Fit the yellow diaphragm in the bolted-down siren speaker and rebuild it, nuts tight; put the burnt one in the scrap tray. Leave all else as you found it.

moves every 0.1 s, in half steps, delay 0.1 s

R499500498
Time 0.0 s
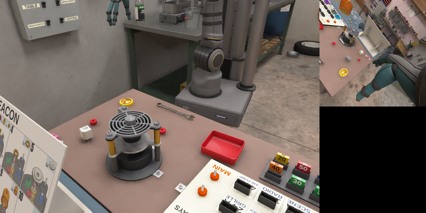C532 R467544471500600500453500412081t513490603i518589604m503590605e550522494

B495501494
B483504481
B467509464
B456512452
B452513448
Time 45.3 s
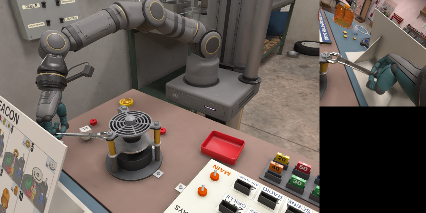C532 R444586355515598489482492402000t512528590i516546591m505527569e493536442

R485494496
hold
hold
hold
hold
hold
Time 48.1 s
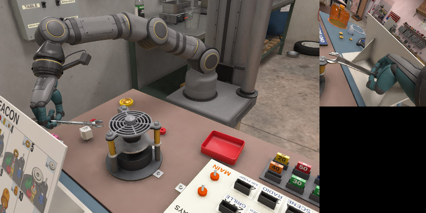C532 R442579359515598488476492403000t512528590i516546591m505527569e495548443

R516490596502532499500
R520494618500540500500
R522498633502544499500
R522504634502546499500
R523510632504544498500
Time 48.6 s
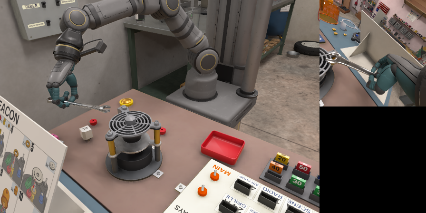C532 R445577377511598485456492411000t512528590i516546591m505527569e507528460

R518518610502538499500
R513528579502526499500
R508534547502516499500
R503538523
R501532508
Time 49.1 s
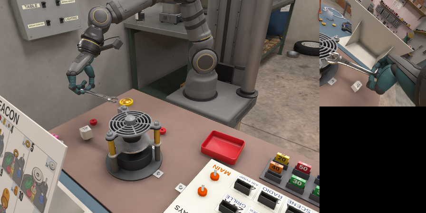C532 R448580396508598484436492423000t512528590i516546591m505527569e522519468

hold
hold
R500504500
hold
hold
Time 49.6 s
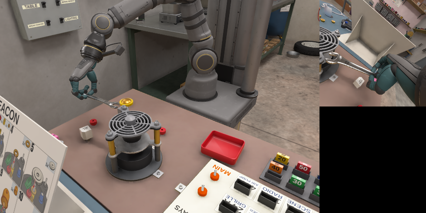C532 R448584397508598484435493424000t512528590i516546591m505527569e522519468

hold
hold
hold
R497500499
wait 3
R500500500
R504502500
R511506500
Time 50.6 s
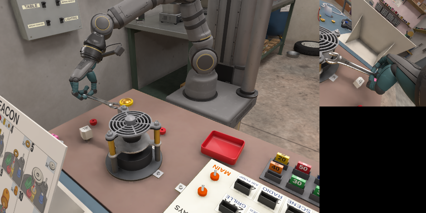C532 R448585397508598484435493424000t512528590i516546591m505527569e522519468

R514506498
R516506497
R514504496499498498500
R512502497
R508502499
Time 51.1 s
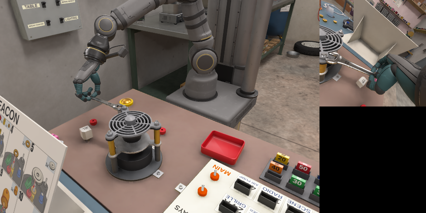C532 R451586397508598484436493424000t512528590i516546591m505527569e524519468

R506502499500500500500
R504500498
R502500499
hold
hold
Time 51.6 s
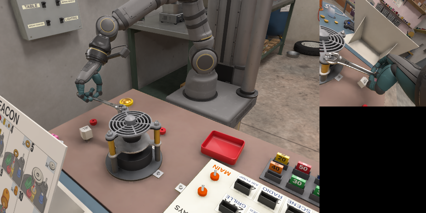C532 R452586397508598484436493424000t512528590i516546591m505527569e524519468

hold
R506500499
R514502496500498500500
R510500489500490500500
R503500481500480500500
R494500476500472500500
R490500474498468501500
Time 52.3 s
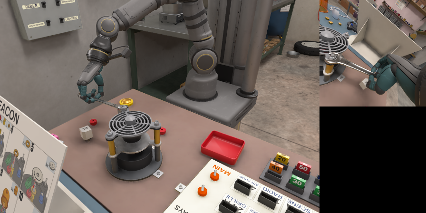C532 R453586395509598485440493420000t512528590i516545591m505527569e524519468

R491500471497466499500
R492500466499466498500
R494500466500464500500
R494500466500464500500
R498500470500466500500
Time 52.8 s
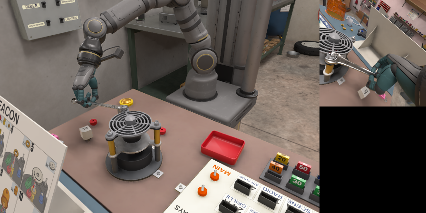C532 R452586390513598487460493409000t512528590i516546591m505527569e515522467

R498500470500466500500
R500498471500466500500
R500500471500466500500
R502500471500466500500
R502500471500466500500
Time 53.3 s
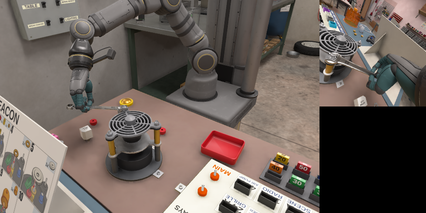C532 R452586384515598490482493402000t512528590i516546591m505527569e506528464

R505500472500466500500
R508500473499466498500
R508500473499466498500
R508500474500468500500
R507498482500476500500
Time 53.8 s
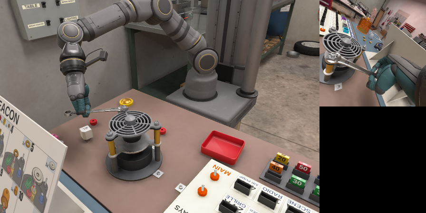C532 R453586378518598494506493400000t512528590i516546591m505527569e499534460

R504498489
R502498495
hold
hold
hold
R497500508500508500500
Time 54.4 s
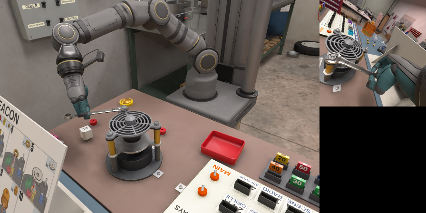C532 R454586377518598495514493401000t512528590i516546591m505527569e497538457

R495500513500516500500
R492498512
R490498507500510500500
R487500499
R485500496
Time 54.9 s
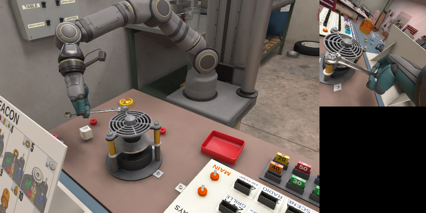C532 R453586378518598494507493401000t512528590i516546591m505527569e498536459

R487500495
hold
R495498498
hold
R498498501
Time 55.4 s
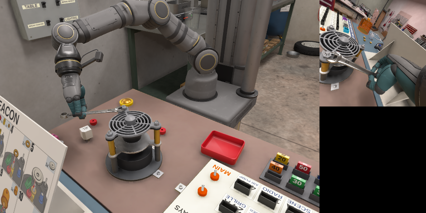C532 R451586377517598494506493400000t512528590i516546591m505527569e497537458

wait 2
R494498496
R488496492
R484494489
R482494488
R479492492501502502500
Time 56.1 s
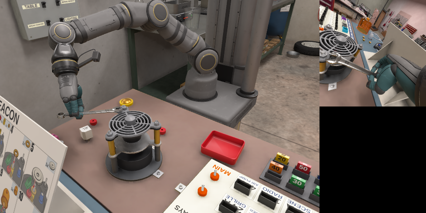C532 R449586376518598494506493400000t512528590i516546591m505527569e496539456

R474496496501506502500
R462522499501514506500
R450554500501520508500
R442588502502522510500
R446606502502522510500
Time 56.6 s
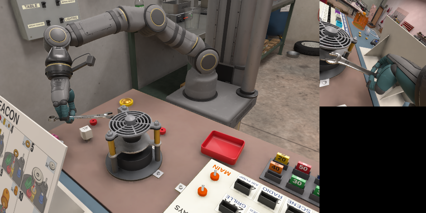C532 R443590375514599494499494400000t512528590i516546591m505527569e494542454

R460606503
R478592501500510504500
R499566498
R516544493
R528526490
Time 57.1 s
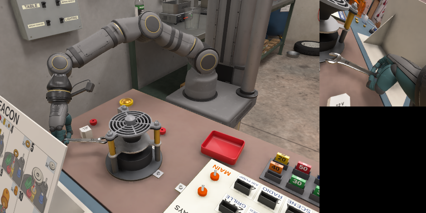C532 R437608375510599493491494401000t512528590i516546591m505527569e490547454

R530518489
R524510489
R515506494
hold
hold
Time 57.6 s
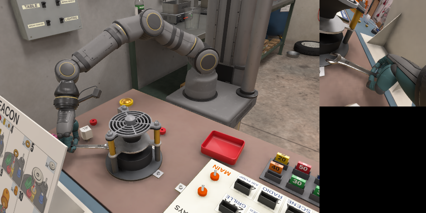C532 R441611373510599493491494401000t512528590i516546591m505527569e491546454

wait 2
R500508500500502500500
R501518502
R501524502
R499524503
R500524500
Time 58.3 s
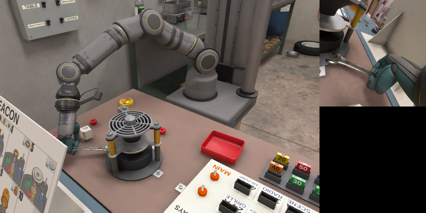C532 R441613373510599493490494401000t512528590i516546591m505527569e491546454

R500524500
R500524500
R500522500
hold
hold
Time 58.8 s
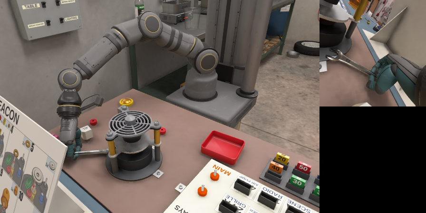C532 R441618373510599493490494401000t512528590i516546591m505527569e490548454

hold
hold
hold
R500500500t503512495i502489494
Rt501500500i500499500
Rt500499500i500501500
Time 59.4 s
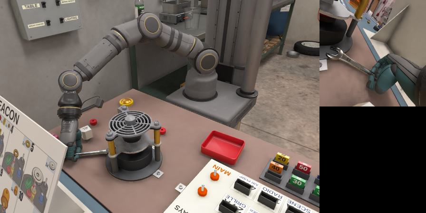C532 R441619373510599493490494401000t512528590i516546591m505527569e489548454

Rt500499499i500501499
Rt500498499i500501499
Rt500497499i500502499m500500499
Rt501492501i499511499m500502498
Ri498512500m500504497
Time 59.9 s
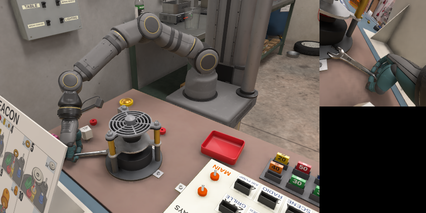C532 R441619373510599493490494401001t512525590i516548591m505528569e489548454

Rt502496501i499508501m500506497
Rt502500500
Rt502502500i500499500m500505497
hold
Rt500501500
hold
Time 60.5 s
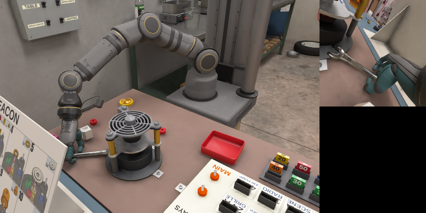C532 R441619373510599493490494401014t514520591i514558591m505536563e489548454

hold
R501480502
R501456502
R503426501
R506402499500502500500
R514384498501504502500
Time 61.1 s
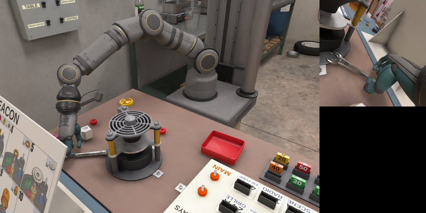C532 R442612373510599493490494401014t514521590i514558591m505536563e491546455

R525372498503508501500
R544370496503512501500
R561374495503518501500
R584390493503526503500
R605410491506532504500
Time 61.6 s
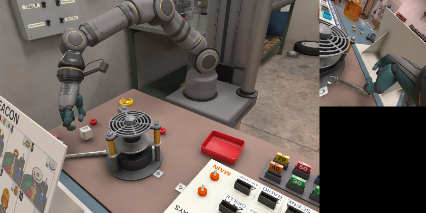C532 R449588373508599494483495402014t514521590i514558591m505536563e501534456

R624436489506538504500
R634460486506540504500
R639480489506542504500
R641492488507544506500
R641500488507544506500
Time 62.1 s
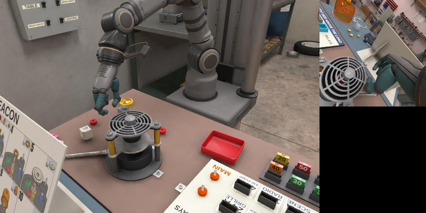C532 R473578370504600497458498409014t514521590i514558591m505536563e524520459

R637504488507542506500
R613514489504534505500
R584524491503526503500
R549532496
R525536498
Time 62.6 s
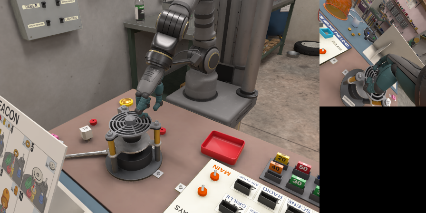C532 R496580369499600500438500422014t514521590i514558591m505536563e538517463

R508536499499504498500
R502534499
R498526501
hold
R498508501
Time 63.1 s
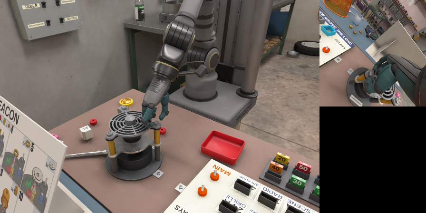C532 R498587368500600500436500423014t514521590i514558591m505536563e537517462

hold
hold
hold
hold
R483498512t500503500i500498500
R477498521t500506498i501494498m501501499
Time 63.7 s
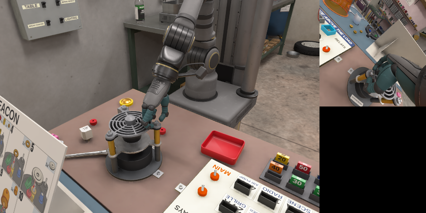C532 R498587369500600500436500423014t514521590i514558591m505536563e537517461

R495498522t500501500i500498500m500501500
R526498510t500503499i500496499m500500499
R538500483t501511496i502490496m500500498
R528500459t501500500i500499500m501500500
R503500457t501505498i502490496m500500499
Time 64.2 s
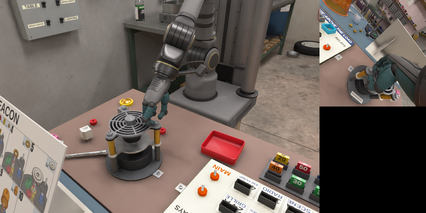C532 R499587370500600500435500424005t515529588i514556592m505537561e539517463

R472502477t500494502i500500501m500500501
R458500514i499502501
R467500539t499496502i499505502m500500501
R494500542
R522500525t495501500
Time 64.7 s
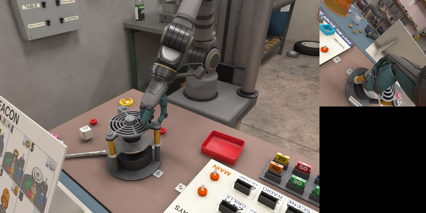C532 R496587369500600500436500423009t516523590i515554591m505536562e536517461

R538498487t499501500
R529500463
R498500461
R469500479i500497499
R457500512i500499500
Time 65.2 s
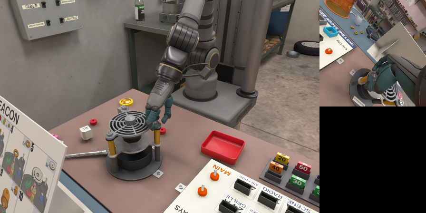C532 R500587366500600500436500423009t514525590i515555592m505536562e537517461

R467498539
R497500538
R527500521
R541500488
R529500463
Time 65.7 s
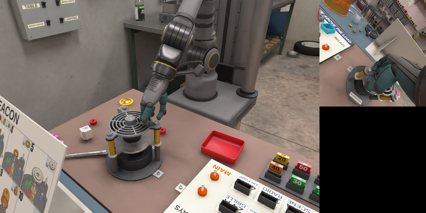C532 R498587371500600500436500423009t515524591i514556592m505536562e538517463

R498500461
R469500479i501497499
R456498513
R467498539
R496500541
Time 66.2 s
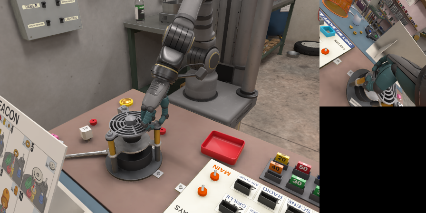C532 R498587367500600500436500423011t518522591i515554592m505536562e536517460

R526500524t496503499
R540500487t499501500
R531500462
R501500458i500498499
R469500479
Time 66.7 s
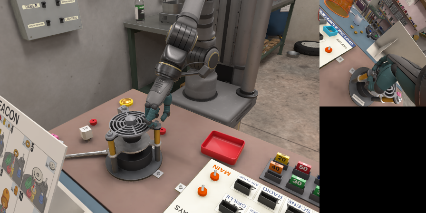C532 R501587368500600500436500423009t514525591i515555592m505536562e538517462

R456500513
R467500539
R494500542
R526500524
R541498488
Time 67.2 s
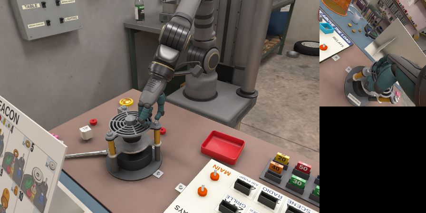C532 R496587371500600500436500423009t515524591i515555591m505536562e537517462

R531500462
R499500459
R468500477i500497499
R456500513i500499500
R467500539
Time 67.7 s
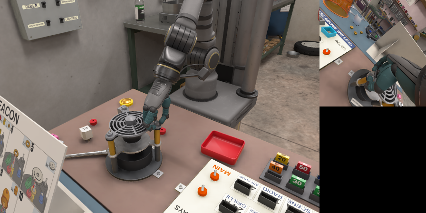C532 R499587366500600500436500423010t515523591i515555591m505536562e536517460

R494500542
R526500524
R541498488
R531500462
R500500461
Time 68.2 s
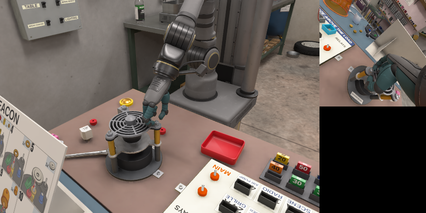C532 R499587370500600500436500423010t514524591i514557593m505536562e539517463

R469500479e465508480
R456500513
R467498539
R496500541
R528500523t497503499
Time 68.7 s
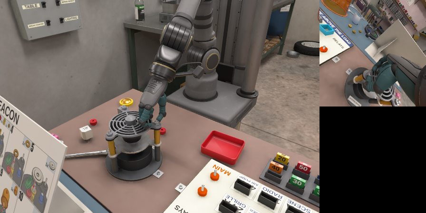C532 R496587369500600500436500423010t515523591i514555592m505536562e535517461

R540500487t499501499
R529500463
R499500459t501500500
R469500479
R456500513
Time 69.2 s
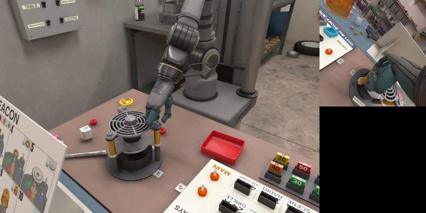C532 R500587366500600500436500423008t514525590i514555592m505536562e536517461

R466500537
R487500530t497501499
R508500508t496503499
R518500492t499501500
hold
